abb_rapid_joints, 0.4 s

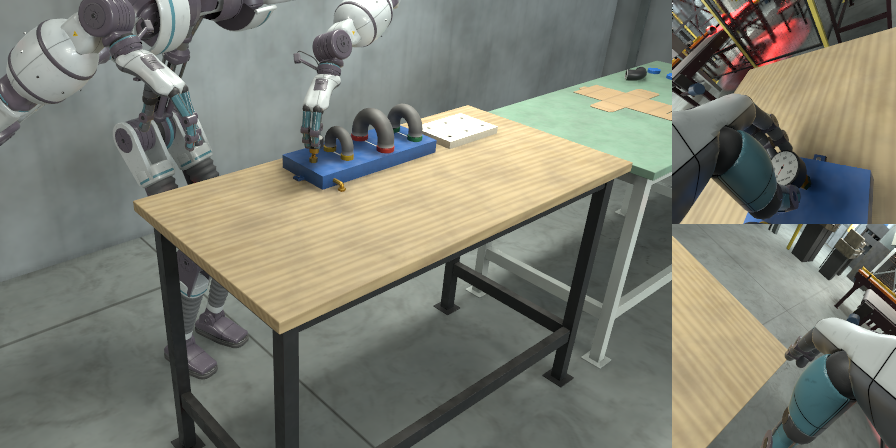R joints 1 62 53 132 74 -92 19, 461 -519 1130, 0 0 -100, 100 0 0, 119, tips 21 -14 152, 30 130 154, 6 130 155. L joints 125 44 -117 135 59 -38 37, 481 -12 961, 0 -1 -100, -38 92 -1, 43, tips 22 -27 153, 34 -90 155, 9 -90 154. Torso joints 472. Base. Camera 1453 -1442 1640, -47 74 -48, 84 54 2
T_ROB_R: MoveAbsJ [1.5,62.3,53.2,132.1,73.8,-92.5,18.6], vmax, fine, tool0;
T_ROB_R: g_MoveTo 119.0;
T_ROB_R: Set_thumb [21.3,-13.6,151.9];
T_ROB_R: Set_index [30.0,129.6,153.6];
T_ROB_R: Set_middle [5.7,130.3,154.5];
T_ROB_L: MoveAbsJ [125.3,44.0,-117.1,135.2,59.0,-37.7,37.3], vmax, fine, tool0;
T_ROB_L: g_MoveTo 42.7;
T_ROB_L: Set_thumb [21.5,-26.7,152.9];
T_ROB_L: Set_index [33.9,-90.1,154.6];
T_ROB_L: Set_middle [8.8,-89.6,154.3];
Set_torso [471.6];
Set_base [0.0,0.0,0.0];

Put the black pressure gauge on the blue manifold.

T_ROB_R: Set_thumb [21.2,-13.5,151.9];
T_ROB_L: MoveAbsJ [124.6,43.8,-117.9,135.1,57.1,-37.3,38.4], vmax, fine, tool0;
T_ROB_L: g_MoveTo 27.8;
T_ROB_L: Set_thumb [23.5,-49.6,147.9];
T_ROB_L: Set_index [32.9,-77.8,152.5];
T_ROB_L: Set_middle [8.2,-78.3,151.1];
Set_base [-0.3,-0.2,0.0];
